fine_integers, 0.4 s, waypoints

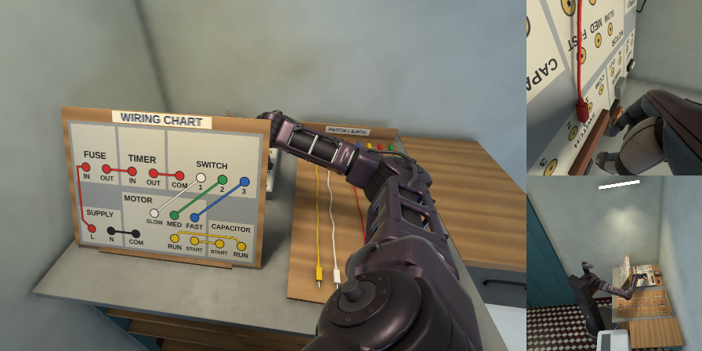R 553 -466 89, 32 -72 -62, 90 44 -4, 12, tips 12 23 105, 13 57 105, 5 37 62, -8 34 55, -18 33 50. Base. Head -45 42. Camera 110 -62 484, 52 -52 -67, -71 -71 0
55332,-46625,8860,12046,19791,-6392,1150,1235,2267,10450,1278,5688,10540,484,3666,6207,-844,3357,5546,-1761,3324,4975,0,0,0,-7856,7337

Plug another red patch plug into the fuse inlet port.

56742,-44971,7397,12101,19089,-6356,1165,1225,2278,10450,1292,5695,10556,474,3682,6224,-879,3371,5547,-1732,3325,4993,21,17,1,-7881,7337
